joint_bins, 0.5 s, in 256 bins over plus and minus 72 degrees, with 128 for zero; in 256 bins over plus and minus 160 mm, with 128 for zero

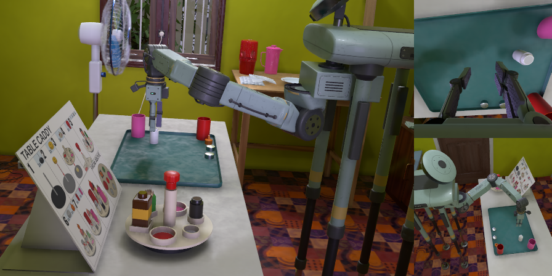R joints -31 109 85 97 70 93 -62, 702 -174 914, -1 1 -100, -9 -100 -1, 50. Torso joints 592. Base. Camera 606 1415 1401, -6 -95 -31, -100 4 7

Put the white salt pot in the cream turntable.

155 127 136 110 130 126 119 107 128 128 128 128
